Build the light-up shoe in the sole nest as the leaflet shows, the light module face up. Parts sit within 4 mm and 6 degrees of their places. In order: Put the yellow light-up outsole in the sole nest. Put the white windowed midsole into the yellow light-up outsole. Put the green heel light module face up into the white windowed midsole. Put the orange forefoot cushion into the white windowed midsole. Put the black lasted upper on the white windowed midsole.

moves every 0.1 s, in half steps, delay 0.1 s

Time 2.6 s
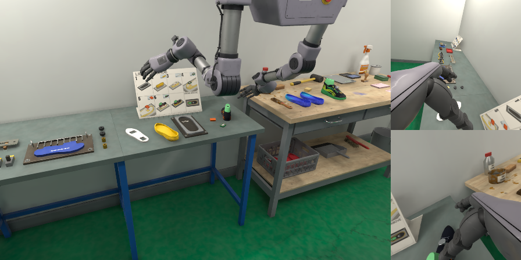C527 R571643643422559519528507596096t515488623i526605624m505606625r484606622l460602603e619569545 L448584563470569566589496545096t515512623i526395624m505394625r484394622l460398603e525571475

hold
R500492500504494494500
R500478502510484486500
R502464502516474478500
R504454504520466472500
R508448502522460468500
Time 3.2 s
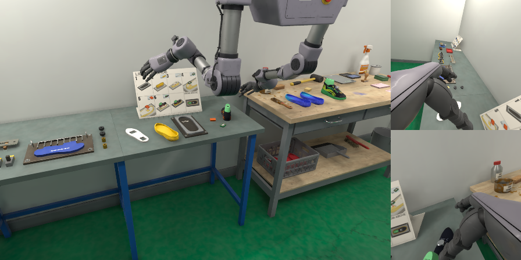C527 R571638643427567514516497599096t515488623i526605624m505606625r484606622l460602603e621569544 L448584563470569566589496545096t515512623i526395624m505394625r484394622l460398603e525571475

R508442504526456464500
R512440504528452460500
R514442504530448458500
R518442504530444456500
R520446504530444456500
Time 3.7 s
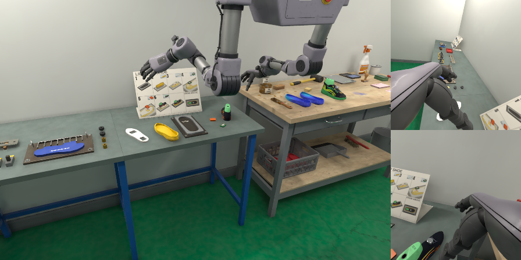C527 R575625644451587506470476592096t515488623i526605624m505606625r484606622l460602603e626570542 L448584563470569566589496545096t515512623i526395624m505394625r484394622l460398603e525571475

R522450504532444454500
R526456504532446456500
R526464502530448458500
R526470502528450460500
R526476504526454462500
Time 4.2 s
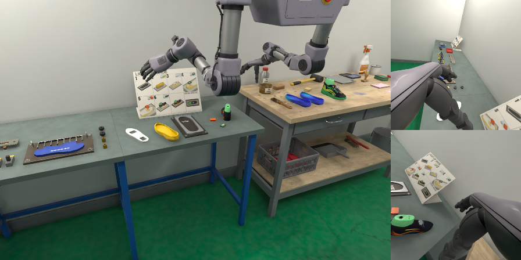C527 R583613645484597516422477558096t515488623i526605624m505606625r484606622l460602603e630569546 L448584563470569566589496545096t515512623i526395624m505394625r484394622l460398603e525571475

R526482504524460466500
R522488502520464470500
R518494500516470474500
R514496500510480482500
hold
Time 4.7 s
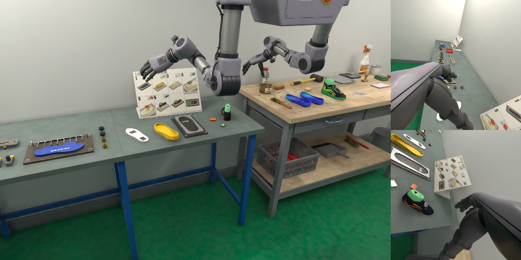C527 R589610646503595532404494526096t515488623i526605624m505606625r484606622l460602603e631569548 L448584563470569566589496545096t515512623i526395624m505394625r484394622l460398603e525571475

R502500500502498500500
hold
R500500500500500500500
hold
hold
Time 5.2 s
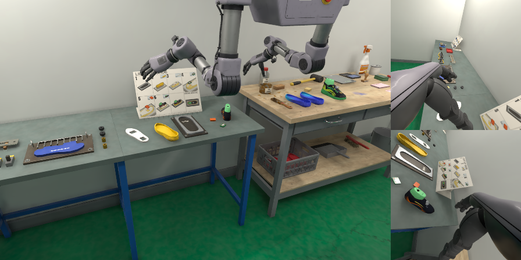C527 R590610646504594534403495524096t515488623i526605624m505606625r484606622l460602603e631569548 L448584563470569566589496545096t515512623i526395624m505394625r484394622l460398603e525571475

B500502503
B499507512
B497515524
B495524537
R498502498 B493531549
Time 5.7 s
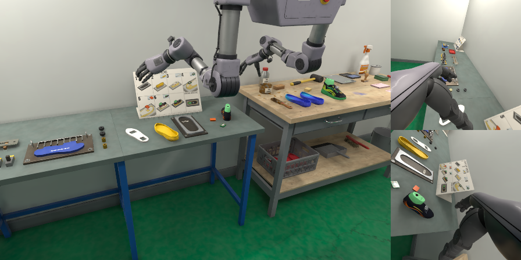C527 R580609644502594534402495520096t515488623i526605624m505606625r484606622l460602603e627569549 L442584555467569565587496549096t515512623i526395624m505394625r484394622l460398603e524571472

B492537558
B491542567
B490546574
B489548579
B488550582
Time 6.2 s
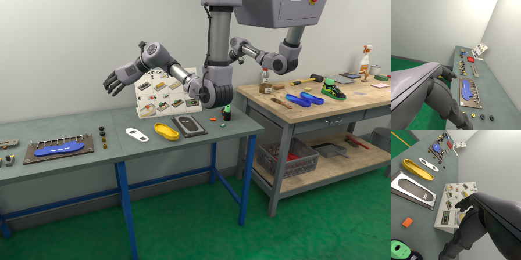C527 R530610626495594533400495497096t515488623i526605624m505606625r484606622l460602603e599569545 L416584508453569556574495567096t515512623i526395624m505394625r484394622l460398603e515571448

B488551581
B488550581
B488548578
B489545572
B491540564
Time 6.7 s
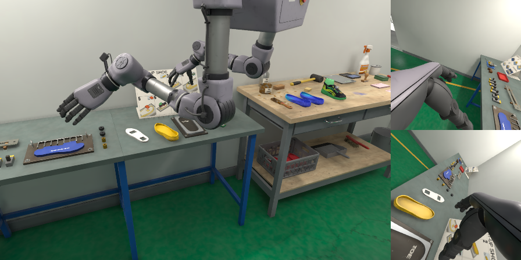C527 R475610589486594530405495469096t515488623i526605624m505606625r484606622l460602603e565569531 L399584444440569540552495585096t515512623i526395624m505394625r484394622l460398603e511570413

B493534554
B494527545
B496520533
B498512520
B499505508
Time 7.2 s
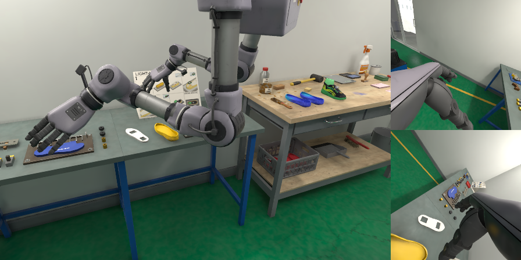C527 R450610561481594528411495454096t515488623i526605624m505606625r484606622l460602603e546569516 L399584405434569529537496593096t515512623i526395624m505394625r484394622l460398603e515570391

hold
hold
hold
hold
hold
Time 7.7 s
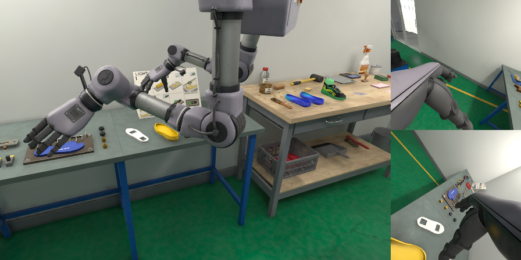C527 R449610560480594527412495453096t515488623i526605624m505606625r484606622l460602603e545569515 L399584404434569529536496593096t515512623i526395624m505394625r484394622l460398603e515571390

hold
R500508500e500508500 L500508500e500508500
R500520500e500520500 L500520500e500520500
R500532500e500534500 L500532500e500534500
R500542500e500542500 L500542500e500542500
R500552500e500546500 L500554500e502546500
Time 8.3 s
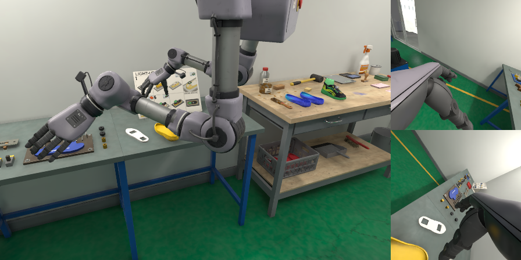C527 R449615560480594527412495453096t515488623i526605624m505606625r484606622l460602603e544572515 L399589403434569529536496593096t515512623i526395624m505394625r484394622l460398603e515574390

R500556500e500546498 L500556500e502546498
R500552500e500544498 L500550500e502544500
R500544500e500542500 L500544500e500542500
R500542500e500542500 L500542500e500542500
R500544500e500544500 L500546500e500544500
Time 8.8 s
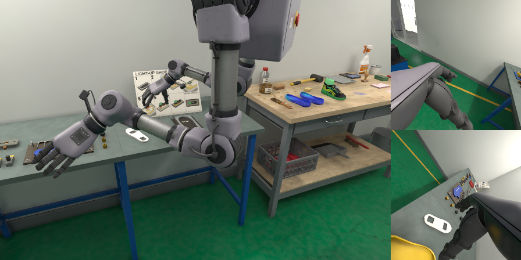C527 R449627560480594527412495453096t515488623i526605624m505606625r484606622l460602603e544584515 L399602403433569529536496593096t515512623i526395624m505394625r484394622l460398603e515585390

R500544500e500544500 L500544500e500544500
R500538500e500542500 L500538500e500542500
R500540500e500542500 L500538500e500542500
R500542500e500542500 L500542500e500542500
R500544500e500544500 L500544500e500544500
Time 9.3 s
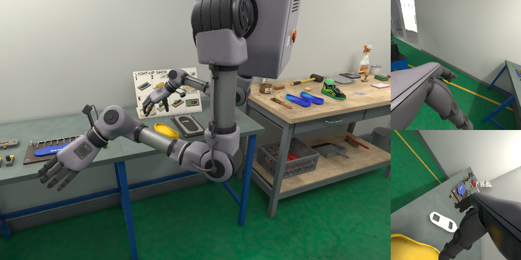C527 R449639560480594527412495453096t515488623i526605624m505606625r484606622l460602603e544595515 L399613403433569529536496593096t515512623i526395624m505394625r484394622l460398603e516597390

R500544500e500544500 L500544500e500544500
R500542500e500544500 L500542500e500544500
R500538500e500544500 L500538500e500544500
R500530500e500542500 L500530500e498542500
R500516500e500528500 L500516500e498528500
